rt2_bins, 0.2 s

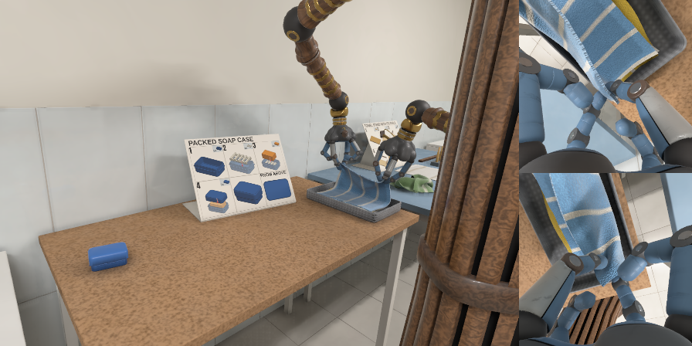R 549 87 948, 19 23 -95, -31 -91 -29, 1, tips 0 -9 178, 34 0 132, 2 12 179, -34 0 132. L 691 232 955, -13 -12 -98, -73 69 1, 2, tips 0 10 178, 34 0 132, -1 -11 179, -34 0 132. Base. Camera -696 477 1292, 96 8 -27, 9 -99 4

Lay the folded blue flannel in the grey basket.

0 121 136 116 118 122 128 255 128 128 128 128 128 128 128 128 128 128 128 128 119 139 115 121 120 128 255 128 128 128 128 128 128 128 128 128 128 128 128 128 128 128
